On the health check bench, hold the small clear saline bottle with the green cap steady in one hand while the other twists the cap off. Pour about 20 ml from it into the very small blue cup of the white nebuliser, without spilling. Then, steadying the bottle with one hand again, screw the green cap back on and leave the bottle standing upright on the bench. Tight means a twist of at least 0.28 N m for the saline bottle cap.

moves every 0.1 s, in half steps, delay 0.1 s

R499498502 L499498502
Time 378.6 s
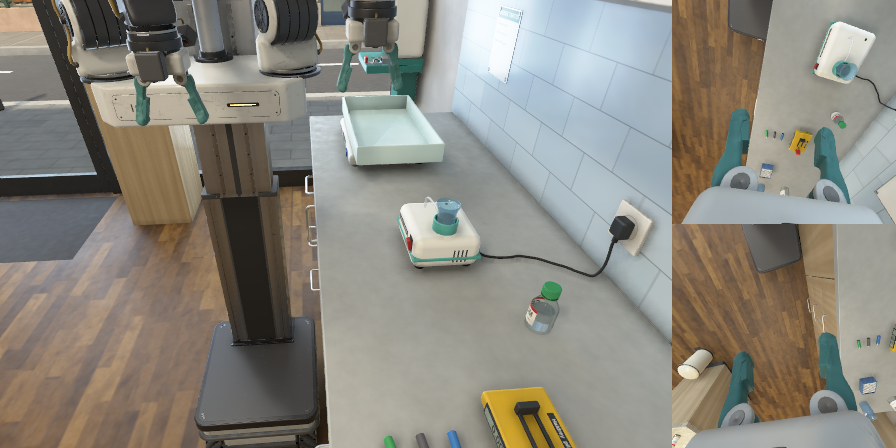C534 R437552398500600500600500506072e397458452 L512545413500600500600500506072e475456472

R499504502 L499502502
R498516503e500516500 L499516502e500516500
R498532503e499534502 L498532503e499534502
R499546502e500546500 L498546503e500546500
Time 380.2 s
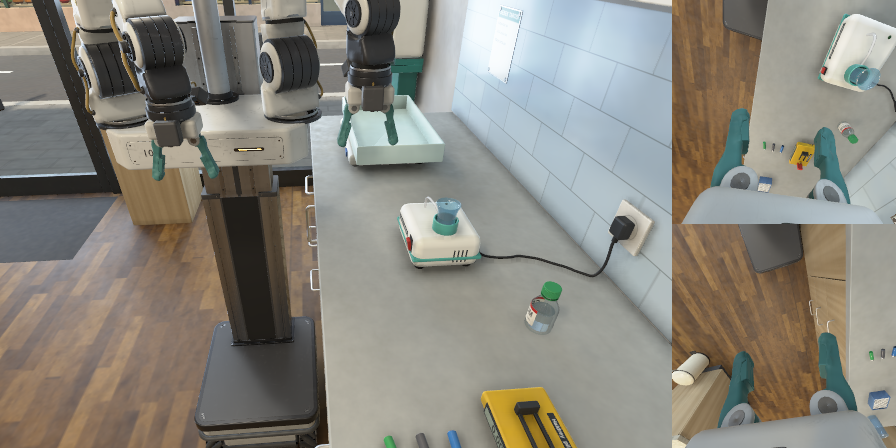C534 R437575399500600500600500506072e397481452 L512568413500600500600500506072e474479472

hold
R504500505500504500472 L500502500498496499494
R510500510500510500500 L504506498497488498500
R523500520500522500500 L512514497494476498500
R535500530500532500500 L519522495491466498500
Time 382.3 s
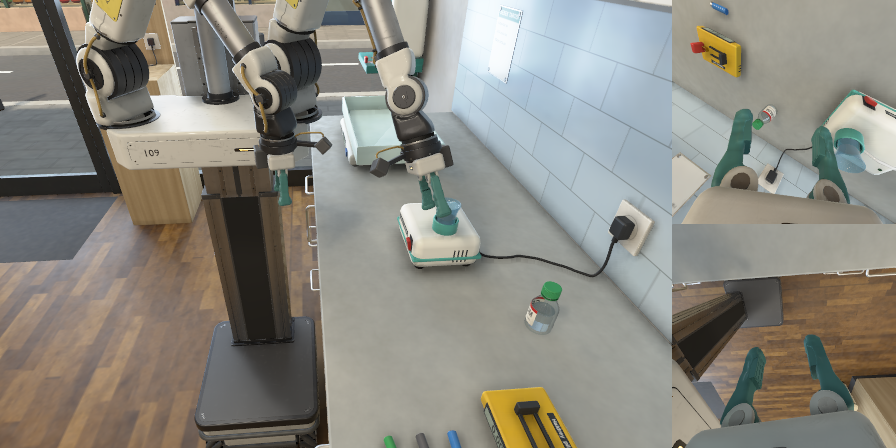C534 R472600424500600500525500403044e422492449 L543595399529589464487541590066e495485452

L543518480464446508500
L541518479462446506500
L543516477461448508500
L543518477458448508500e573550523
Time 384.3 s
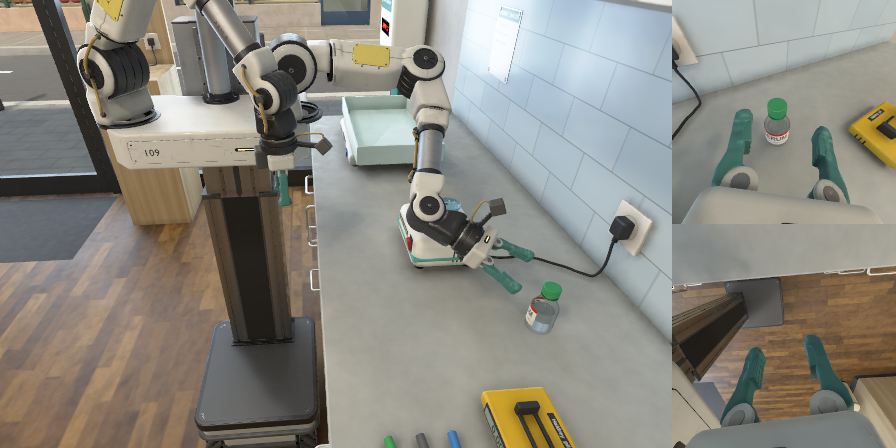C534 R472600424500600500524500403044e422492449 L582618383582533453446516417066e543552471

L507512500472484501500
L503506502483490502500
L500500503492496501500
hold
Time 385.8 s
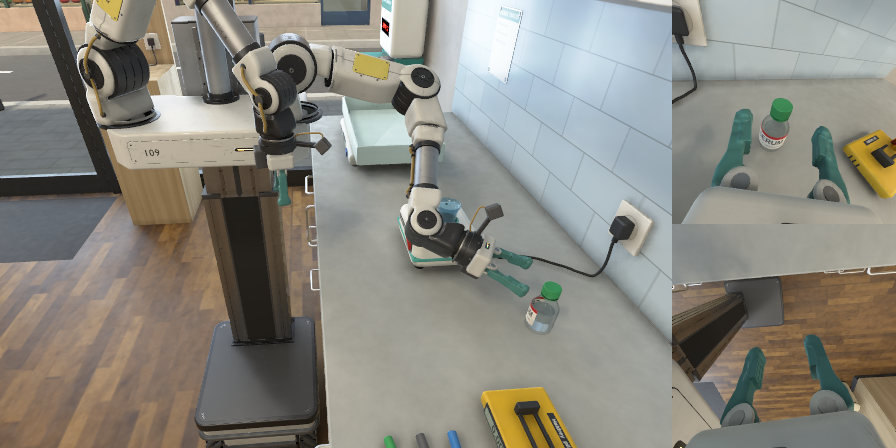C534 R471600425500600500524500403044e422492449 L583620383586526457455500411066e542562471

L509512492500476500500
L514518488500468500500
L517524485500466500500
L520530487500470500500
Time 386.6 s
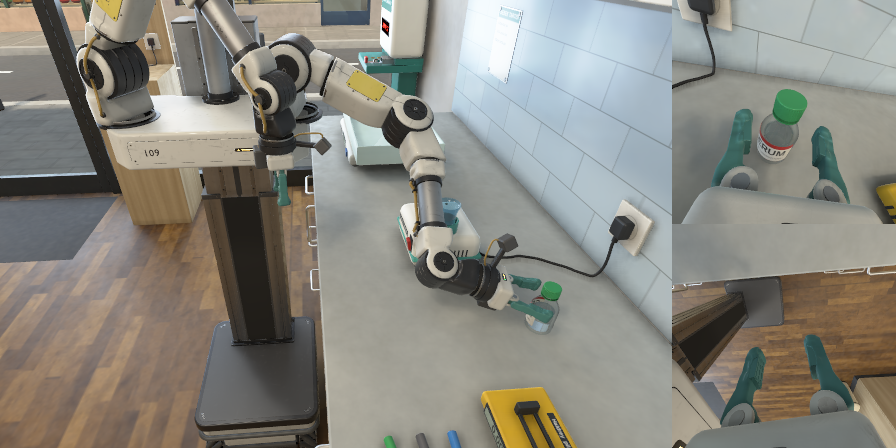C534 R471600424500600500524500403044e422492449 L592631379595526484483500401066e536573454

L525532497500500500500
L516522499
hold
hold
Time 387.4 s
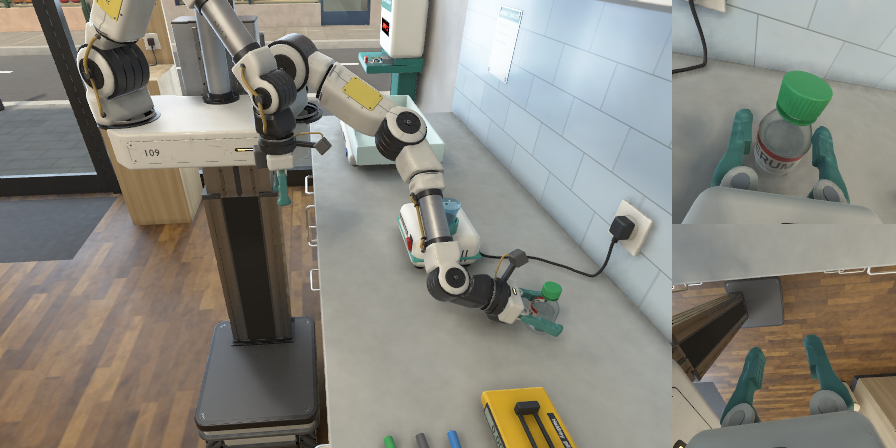C534 R471600424500600500524500403044e422492449 L597638378595526484483500401066e532577448

hold
hold
hold
hold
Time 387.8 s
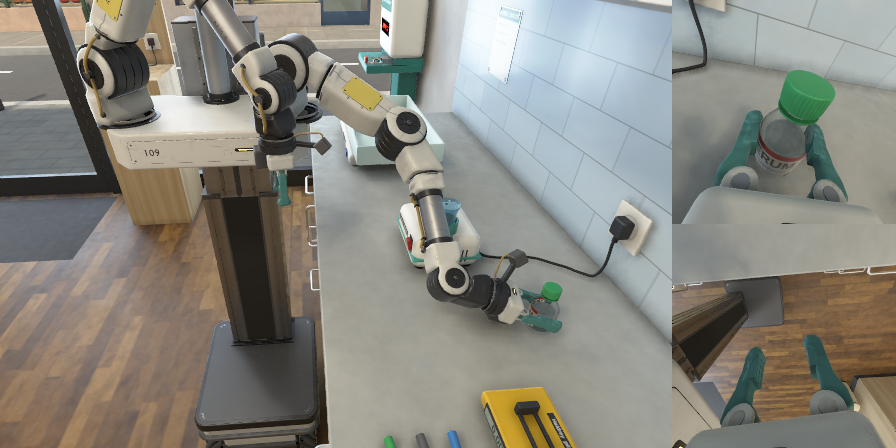C534 R471600424500600500524500403044e422492449 L597638378595526484483500401046e531577448

L497492500
L496486499500502500500
L489478489500506500500
L479472479500514500500
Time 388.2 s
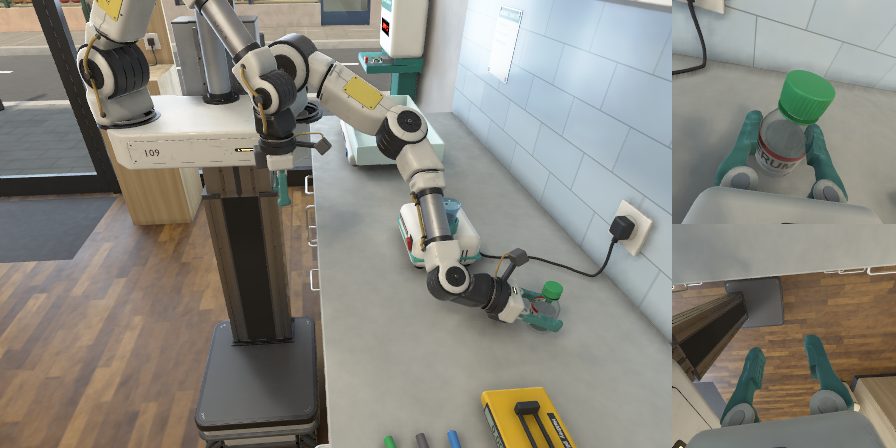C534 R471600424500600500524500403044e422492449 L597637378595526483482500402046e532577448

L461466462498524499500
L444464455498534499500
L426464458500540500500
L415466473501540498500
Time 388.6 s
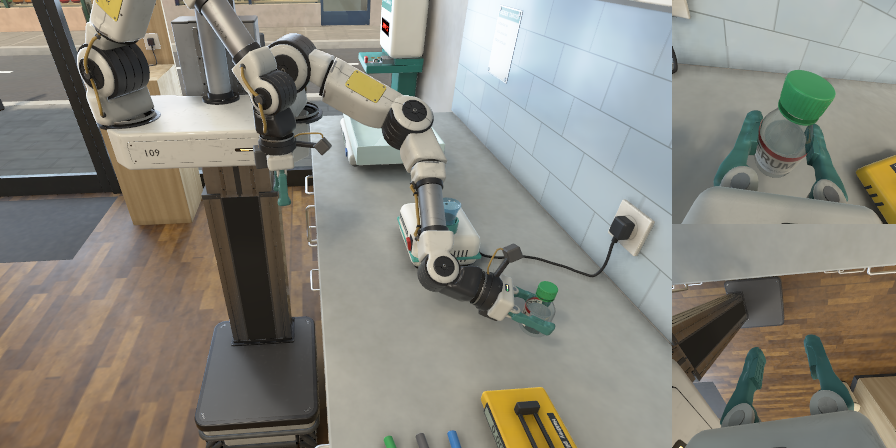C534 R471600424500600500524500403044e422492449 L589631370590526466465500406046e535573451

L407468489498542499500
L404470504498542499500
L402474516500542500500
L402476526500542500500
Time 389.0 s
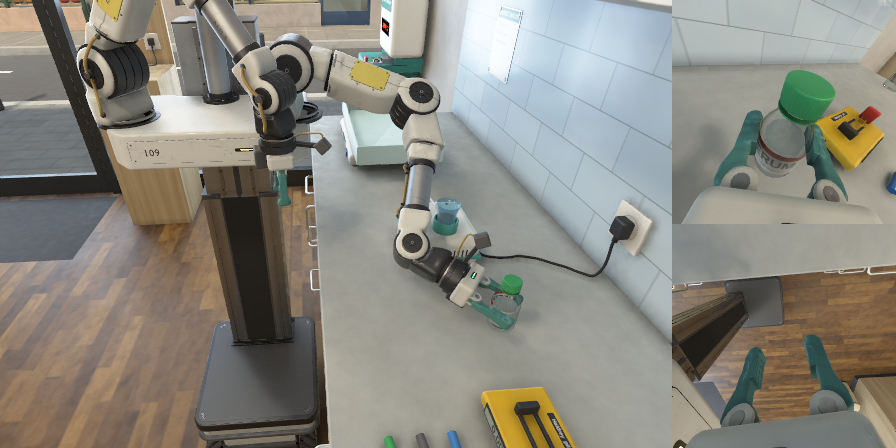C534 R471600424500600500524500403044e422492449 L571625368578526442440500420046e540566460

L403480534500542500500
L403484541498544499500
L402488549498544499500
L406490554500542500500
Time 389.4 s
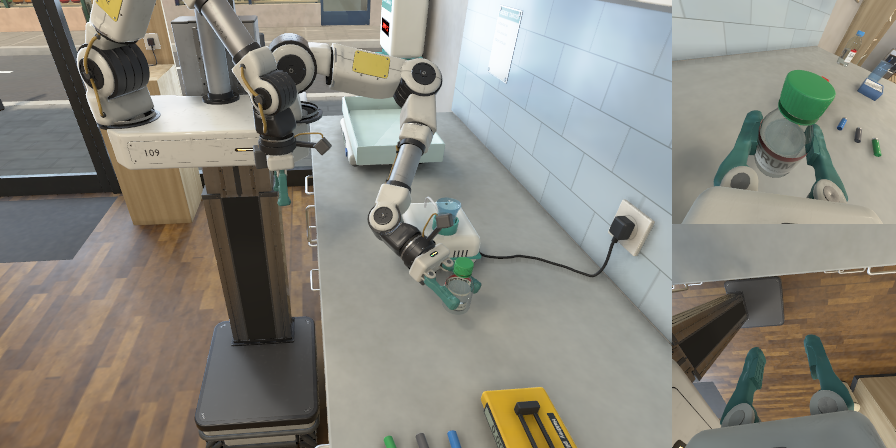C534 R471600424500600500524500403044e422492449 L551622375558526423420500440046e542559471

L408494558500542500500
R500498503 L410500562500542500500
R512502501 L411506567500544500500
R526506499 L412510572499544502500
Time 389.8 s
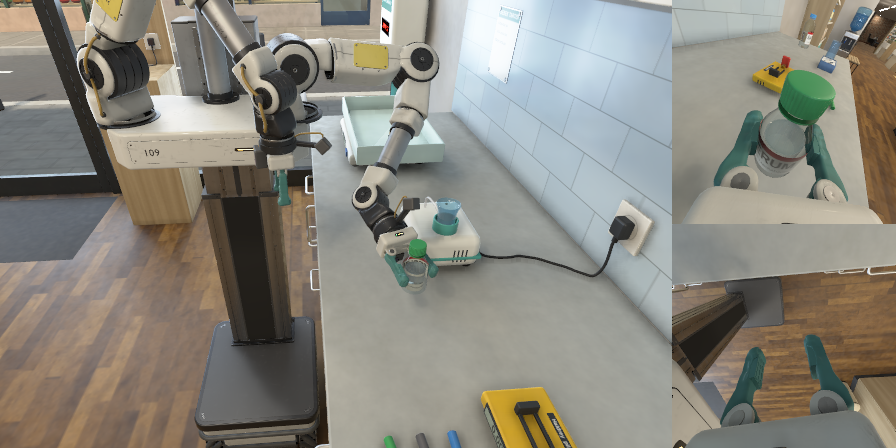C534 R472600424500600500524500403044e422492449 L533621387534526410406500465046e542553481

R554514496 L417518575499544502500
R575520494 L423526577500542500500
R588524494 L431536580500542500500
R592526492500500497500 L438544581500542500500
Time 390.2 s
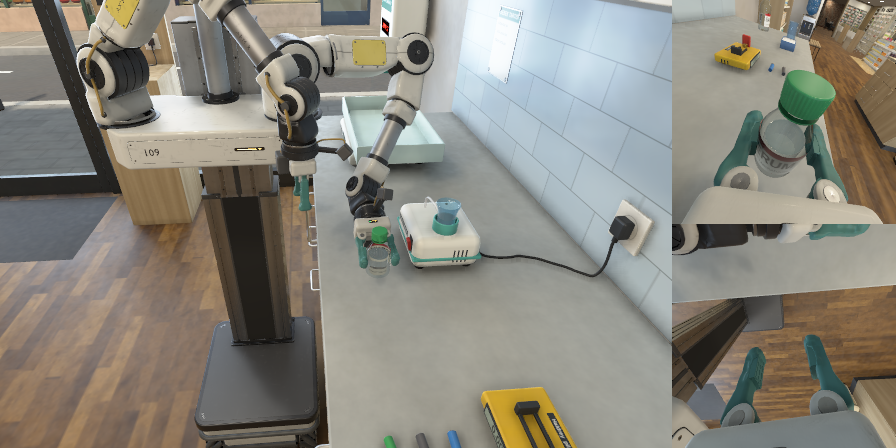C534 R484603424499600500524500403044e429498447 L517625402507526404400500493046e540549490

R594526492 L447548575500540500500
R590526494 L460546562500534500500
R575528494 L474538541502522501500
R556532495 L486528522502512501500e500518497
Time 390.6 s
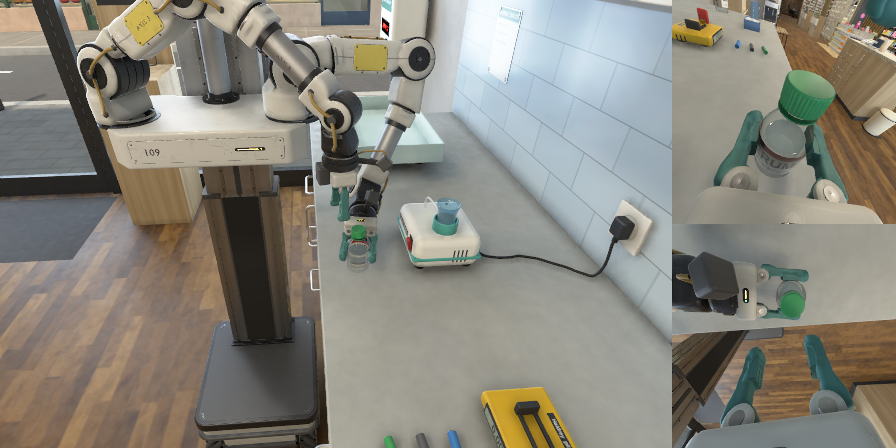C534 R502609422499600500524500403044e440511445 L508634416484525405401500517046e541549488

R532536497 L493516510e500510500
R513536500 L498506503
R500530500
R497520500
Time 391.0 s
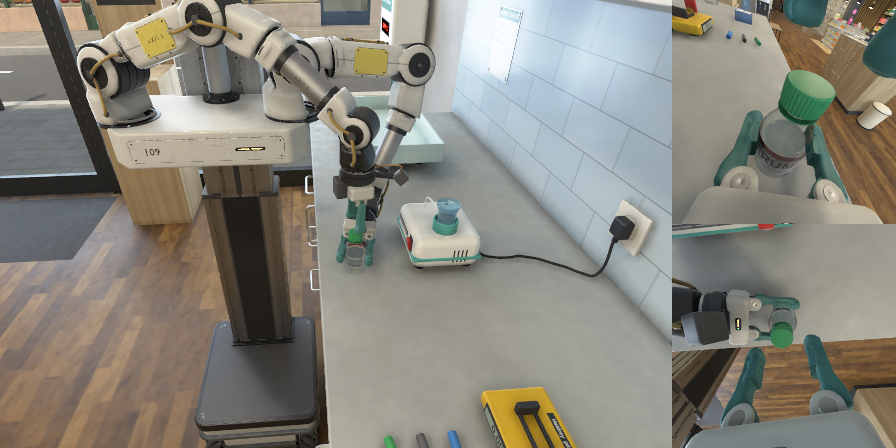C534 R508616422500600500524500403044e445521445 L507637418480526405402499520046e541552488

hold
R497502500 L499500502
hold
hold
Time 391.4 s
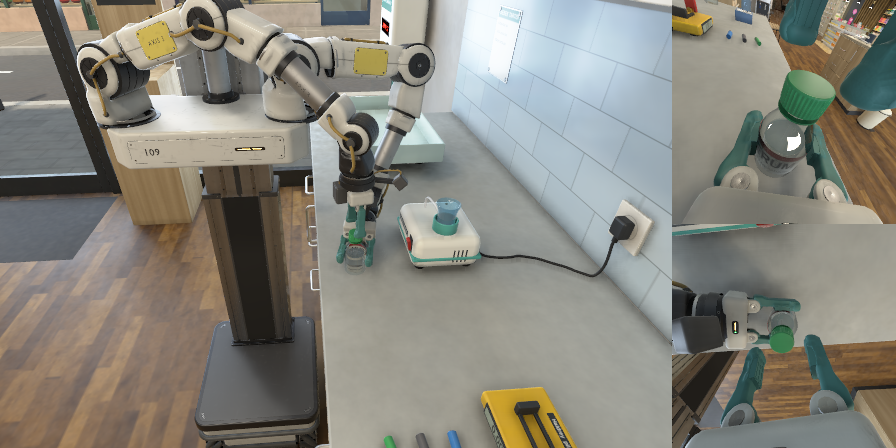C534 R508618422500600500524500403044e446523444 L508638418480526405402499520046e541552488

hold
R498504503
R498512503
R498520503
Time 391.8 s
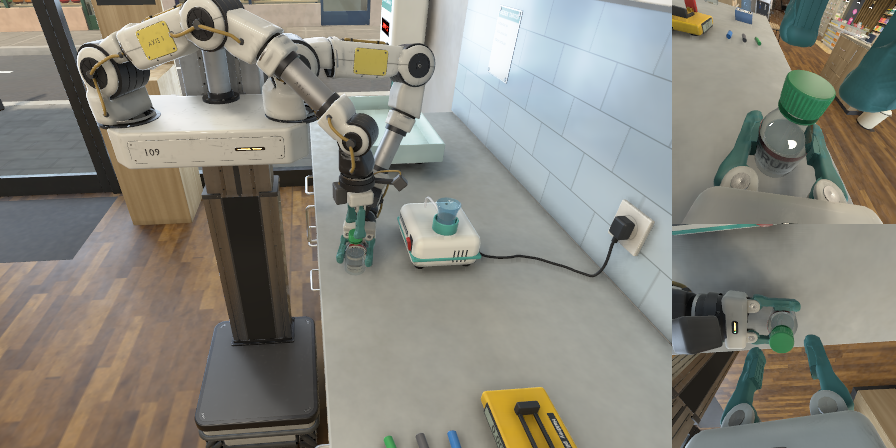C534 R508619422500600500524500403044e446523444 L508638418480526405402499520046e541552488

R498524503
R498522503
R497516500
hold
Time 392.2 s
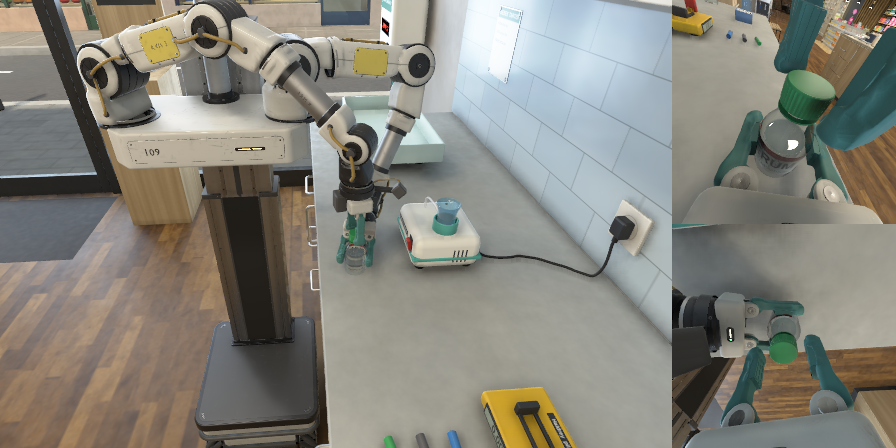C534 R508623422500600500524500403044e447526444 L508638418480526405402499520046e541552488

R497500500
hold
R499498502500500500476
R497498500
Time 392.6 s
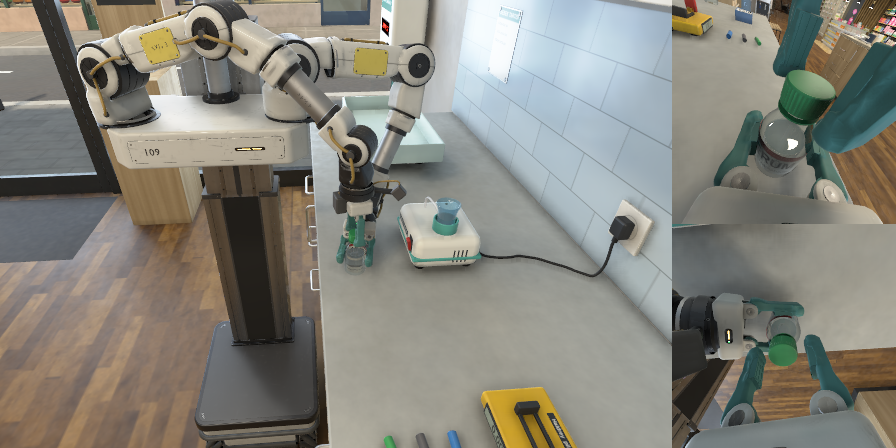C534 R508624422500600500524500403044e447527444 L508638418480526405402499520046e541552488

hold
hold
hold
hold
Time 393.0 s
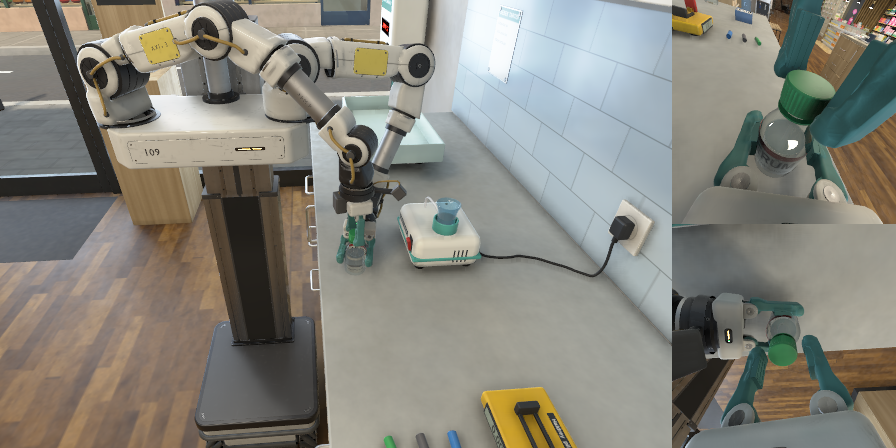C534 R508624422500600500524500403030e447527444 L508638418480526405402499520046e541552488

hold
hold
R499498502500494500500
R499498502500484500490
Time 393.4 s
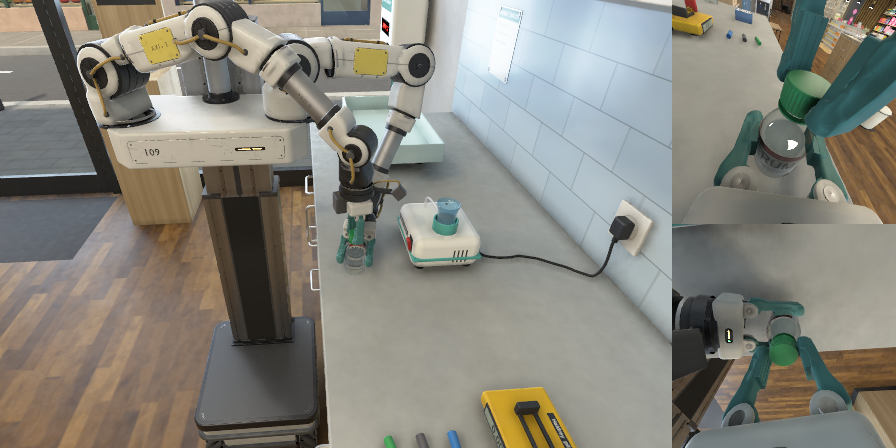C534 R508624422500600500524500403028e447527444 L508638418480526405402499520046e541552488

R497498500498464499500
R497498500498440499500 L497498500500504497500
R497498500500416500500
R497498500500396500500 L497498500500506500500
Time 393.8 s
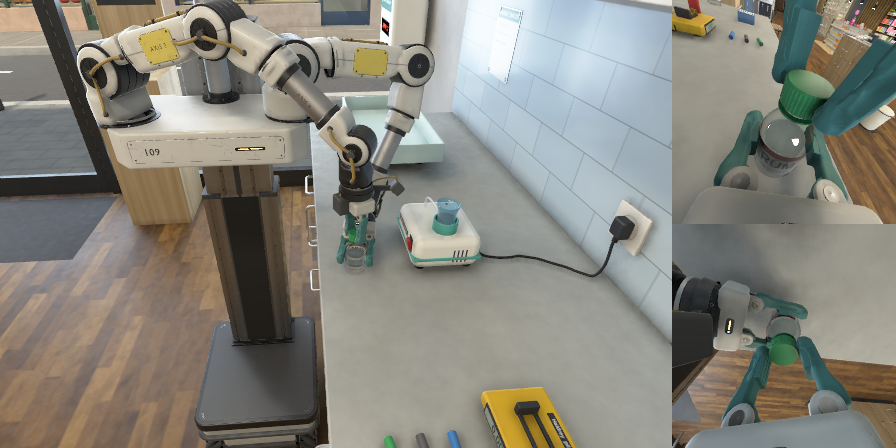C534 R508624422501600500550499414028e447526443 L508638418482526405402500519046e541552488

R497498500500386500500
R497498500500382500500
R496498502500380500500
R496498502500380500500
